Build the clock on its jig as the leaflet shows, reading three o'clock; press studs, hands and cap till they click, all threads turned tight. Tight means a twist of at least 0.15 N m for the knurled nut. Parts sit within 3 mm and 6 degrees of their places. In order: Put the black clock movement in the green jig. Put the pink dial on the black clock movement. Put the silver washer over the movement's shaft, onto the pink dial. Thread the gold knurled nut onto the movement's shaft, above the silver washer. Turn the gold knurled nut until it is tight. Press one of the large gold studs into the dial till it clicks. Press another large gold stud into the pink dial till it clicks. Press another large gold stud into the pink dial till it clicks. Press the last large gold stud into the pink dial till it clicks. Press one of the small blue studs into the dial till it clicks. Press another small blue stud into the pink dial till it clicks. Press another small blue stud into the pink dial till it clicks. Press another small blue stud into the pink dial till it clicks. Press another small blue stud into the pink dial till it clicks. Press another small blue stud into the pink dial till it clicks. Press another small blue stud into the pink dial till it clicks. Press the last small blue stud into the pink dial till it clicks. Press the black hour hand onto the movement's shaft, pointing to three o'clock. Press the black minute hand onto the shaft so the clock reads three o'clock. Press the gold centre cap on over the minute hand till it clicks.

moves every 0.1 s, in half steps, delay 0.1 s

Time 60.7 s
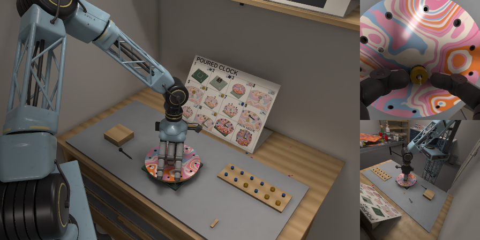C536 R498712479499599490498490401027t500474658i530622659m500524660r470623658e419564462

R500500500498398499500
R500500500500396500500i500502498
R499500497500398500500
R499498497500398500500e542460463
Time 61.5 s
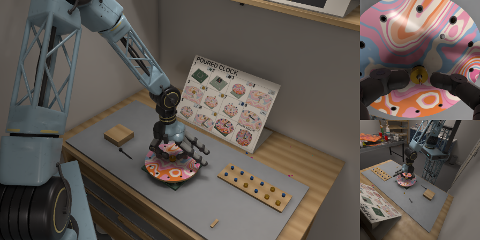C536 R499712479510599498599489491027t500474658i530625657m500524660r470623658e435548448

R501498498500402500500
R501498498502406501500
R499500497502408501500
R501498498502408501500
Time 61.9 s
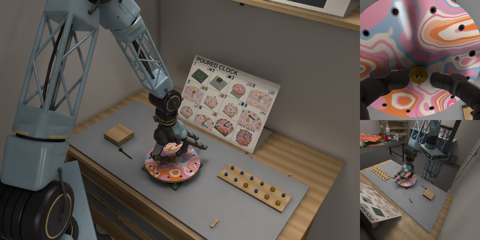C536 R499712479509599505581489558027t500474658i530625657m500524660r470623658e450542438

R500500500500410500500
R500500500499410502500
R501500498501410503500
R504500498501408503500
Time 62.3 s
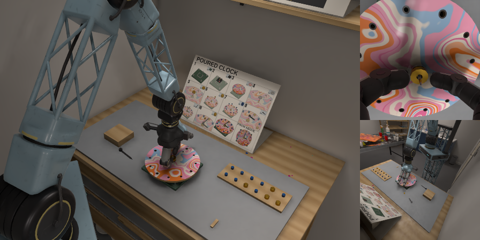C536 R498712479503599510520490597027t500474658i530625657m500524660r470623658e469540427

R502500497502406501500
R500500500502400501500e570512460
R500502500501394503500
R501502498499390502500
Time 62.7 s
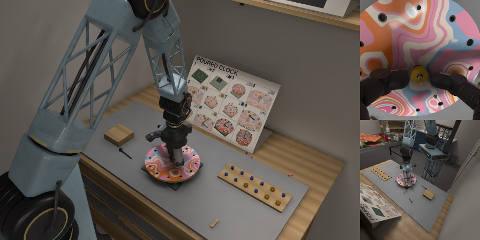C536 R498712479496599510459489590027t500474658i530625657m500524660r470623658e479541421

R501502498499388502500
R498500499501388503500
R500502500501388503500
R501502498501388503500
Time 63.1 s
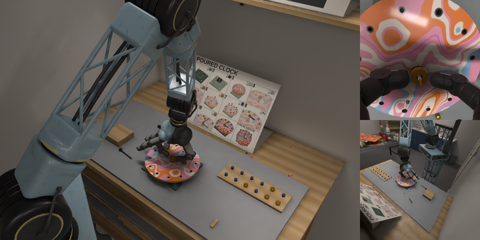C536 R498712479489599503406488532027t500474658i530625657m500524660r470623658e494546414

R500500500499388502500
R500500500499388502500e539530492
R500502500499388502500
R498502499500388500500
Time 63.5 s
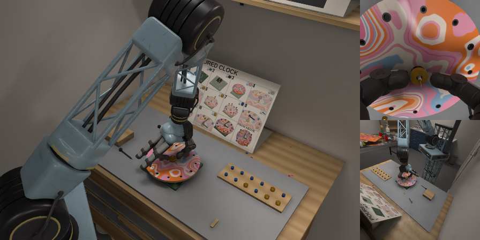C536 R498712479489599494413487453027t500474658i530625657m500524660r470623658e505553410

R498502499500386500500
R498500499500396500500
R499500502500416500500
R499500502500444500500
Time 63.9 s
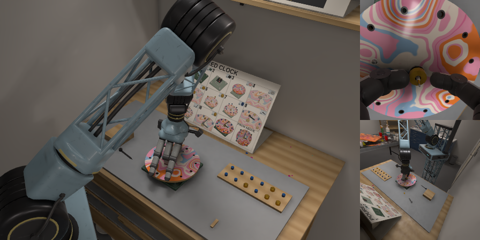C536 R498713478496599487471487405027t500474658i530625657m500524660r470623658e511559409

R498500499498474499500
hold
hold
Rt500501500m500499500
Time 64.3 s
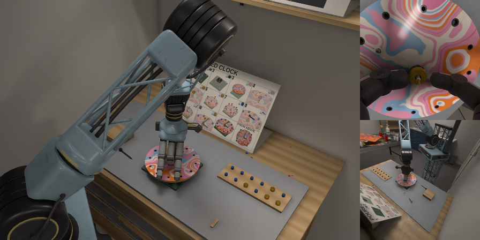C536 R498713478498599486489486402027t500474658i530625657m500524660r470623658e512560409

Rt500505500m500495500
hold
Rt500499500m500495500
Rm500495500
Rm500495500
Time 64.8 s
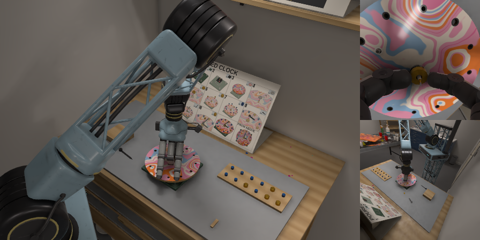C536 R498713478498599486488486402020t500475658i530625657m500519660r470623658e512560409

Rt500500499m500499500
Rt500504499i500497502m500497498r500500499
R502500501500502500500t500504498i500494505m500496497r500498502
R502500501500522500500t500504499i500493506m500495498r500497503
R500500500500548500500i500494505r500498501
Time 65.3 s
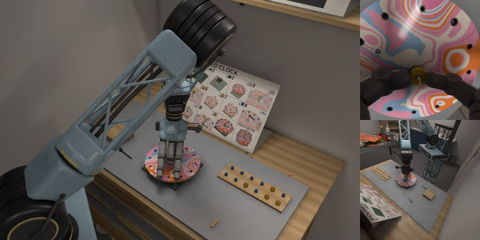C536 R498712478498599486486486402018t500476657i530621660m500517659r470620661e512560409

R500500500500578500500i500494505r500498501
R500500500500600500500i500495504r500498502
R502502501500612500500r500495504
R502502501500614500500
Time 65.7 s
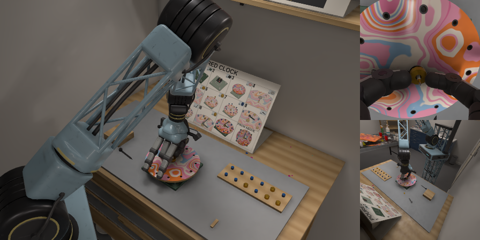C536 R498712478491599489433486427017t500476658i530614666m500517660r470618663e509557409

R502500501500614500500r500498501
R503500499501614498500r500499500
R501502498501614498500t500503499m500494498r500499501
R501502498500614500500r500498501e449468519
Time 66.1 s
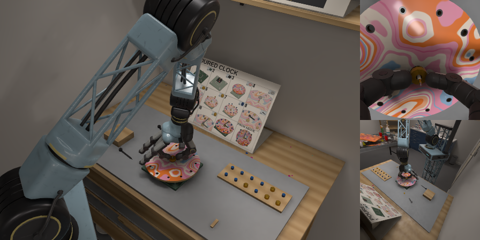C536 R498712479487599499401487499017t500477658i530613666m500518660r470614666e502551410

R501502498500614500500m500493497r500497502
R501502498500614500500t500504499i500498501m500492497r500497502
R501502498500612500500r500496502
R501502498500612500500t500504498i500496502m500491496r500495503
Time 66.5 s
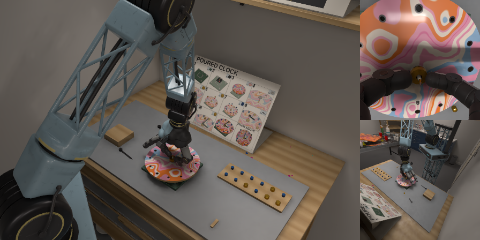C536 R498712479491599509432487572017t500477658i530612667m500518660r470611668e491545415

R501502498501606498500t500505498i500495503m500490495r500495503
R501502498500600500500i500493504m500489495r500495503
R501502498500594500500i500493504r500495503
R500502500498590499500t500506497i500493504m500488494r500494503
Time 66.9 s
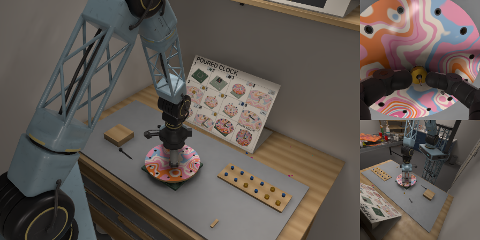C536 R498713479499599513501487599017t500477658i530605671m500518660r470604671e478541422

R500502500498586499500i500493503m500487494r500494503
R500502500498584499500i500494503r500494503
R501502498500584500500
R498502499498584499500t500507497i500497502r500497502
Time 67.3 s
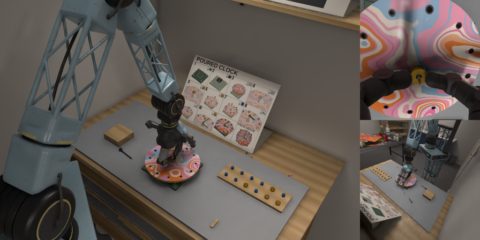C536 R499713479507599510559488580017t500477658i530598675m500517660r470598675e463540431

R498502499498586499500e411516554
R498502499498586499500
R498502499500588500500
R498502499500594500500
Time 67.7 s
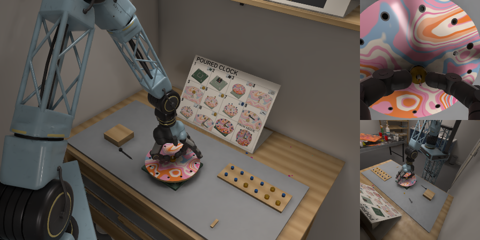C536 R499713479512599502597488522017t500477658i530595676m500517660r470596676e443544442

R498502499498598499500
R497504501498600499500
R499504502498602499500e420552555
R499504502498602499500
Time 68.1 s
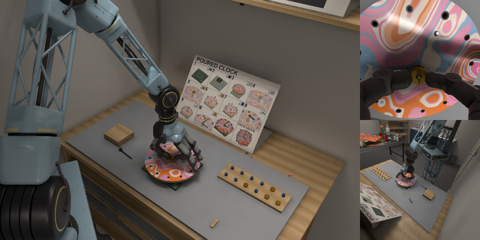C536 R499712478511599495591488461017t500477658i530595676m500517660r470596676e431550450

R499504502498602499500
R500504500500602500500
R500504500500602500500e464552539
R500504500500602500500
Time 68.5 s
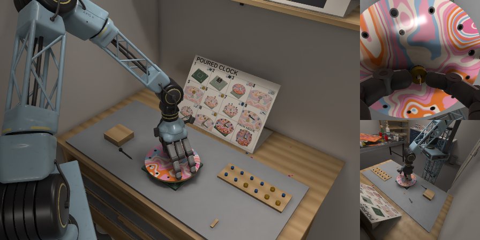C536 R499712478505599488540487409017t500477658i530595676m500517660r470596676e420560459

R500504500500604500500
R500504500500604500500
R500504500499602502500e490542525
R500504500499596502500
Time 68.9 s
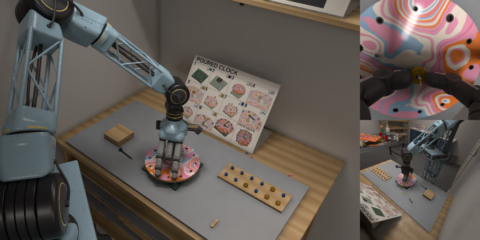C536 R498712478496599487468487406017t500477658i530595676m500517660r470596676e415569465

R500504500499582502500
R500504500500560500500
R500504500500530500500
hold
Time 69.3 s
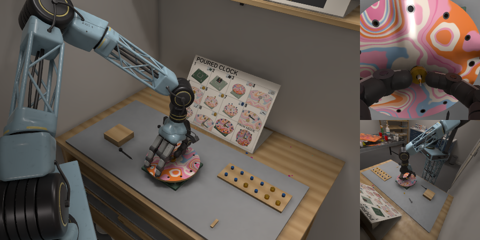C536 R498712479490599491425487436017t500477658i530595676m500517660r470596676e414574468

hold
Rt500506497i500499500m500489494r500499500
Rt500502499m500495498
Rt500499500i500501500m500500501r500501500
Ri500501500m500501500r500501500
hold
Rt500498500m500502500
Rt500497500m500503500
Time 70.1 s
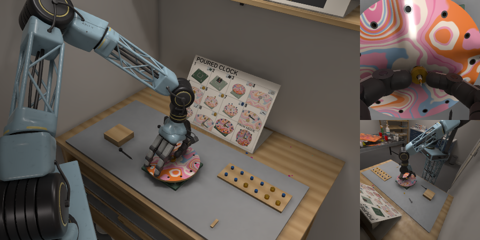C536 R498713479490599491424487436018t500477658i530596676m500518660r470596676e414574468

Rt500495500i500507497m500507500r500507497
Rt500498500i500517491r500516491
Ri500521487m500503500r500520487
R499500497500498500500i500516488r500516488
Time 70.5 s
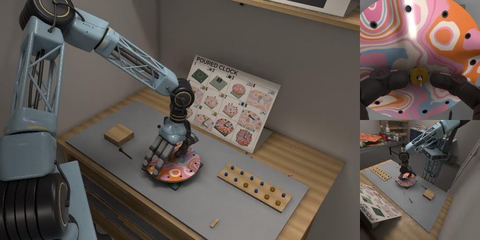C536 R498713479490599491424486436028t500473658i530607671m500524660r470606671e414574468

R501500498500480500500i500510492r500512491e497500501
R500500500500454500500i500508493r500509493
R500500500500428500500r500506495
R500498500500408500500i500509492e503474485
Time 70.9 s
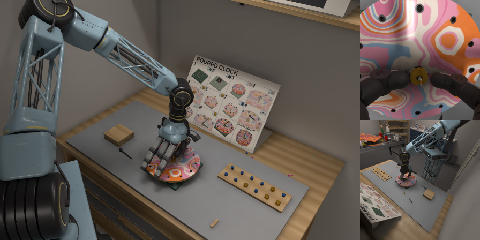C536 R498713479492599489440486421028t500473658i530617663m500524660r470623659e414574468

R500498500500400500500i500507494
R498500499500398500500
R499500497500398500500i500504496
R501498498500396500500e515458471
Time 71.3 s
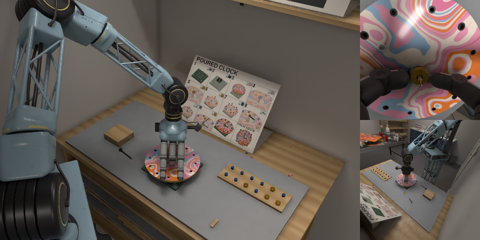C536 R498713478500599486507486401028t500473658i530623659m500524660r470624657e416567464

R500498500501396498500
R497500501501398498500i500504496
R498498499500398500500
R501498498500398500500
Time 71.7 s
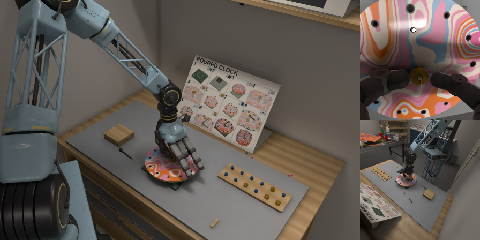C536 R498713478509599491573487433028t500473658i530621660m500524660r470624657e422558457

R501498498500398500500
R501500498500400500500
R501498498500402500500
R500498500500404500500
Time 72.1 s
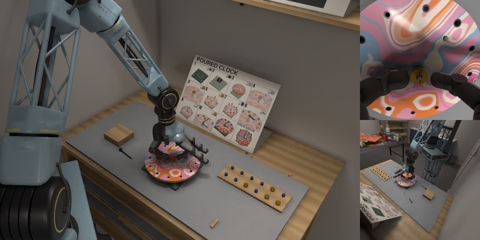C536 R499713479513599499599487500028t500473658i530622660m500524660r470624657e434548448

R500498500502408501500
R499500497502414501500
R502500497502416501500
R501498498502416501500
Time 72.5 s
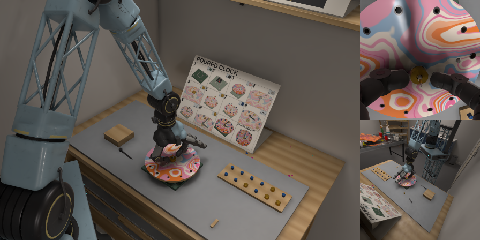C536 R499713479511599507579487561028t500473658i530622660m500524660r470624657e450542439

R501498498499416502500
R501500498499416502500
R501500498501414503500e574502458
R501500498501412503500
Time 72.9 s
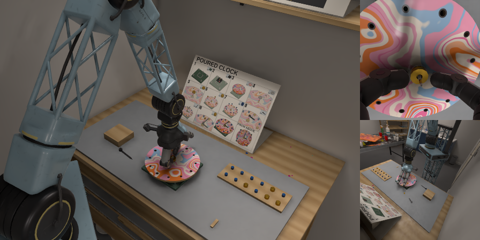C536 R498713479505599511529488595028t500473658i530622660m500524660r470624657e465540430

R501500498501410503500
R501502498499406502500
R501502498499398502500
R501502498501392503500
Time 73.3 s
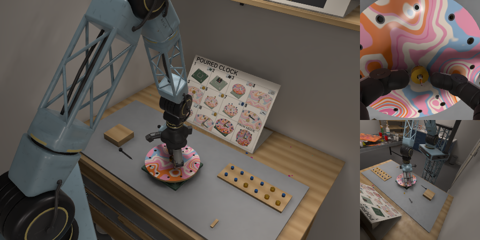C536 R498713479496599511463488592028t500473658i530622660m500524660r470624657e479541422

R501500498501388503500
R501500498501388503500
R500500500499388502500
R500502500500388500500
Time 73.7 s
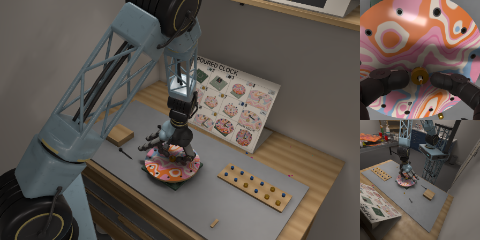C536 R498713479488599504408487536028t500473658i530622660m500524660r470624657e494546414

R500502500500386500500
R498502499499388502500e540532491
R500500500499388502500
R500500500500388500500
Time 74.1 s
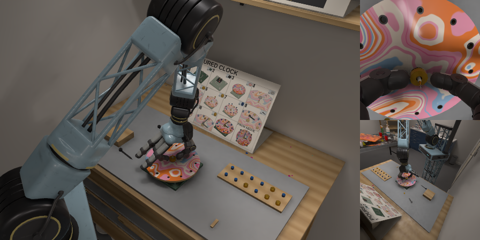C536 R498713478488599494411487457028t500473658i530622660m500524660r470624657e504553411

R498500499500388500500
R498500499500394500500
R500502500500412500500
R500500500500436500500
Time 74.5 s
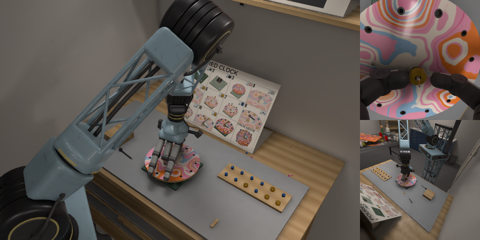C536 R498713478496599487468486406028t500473658i530622660m500524660r470624657e510558409

R498500499500468500500
hold
R500500500500500500500
hold
hold
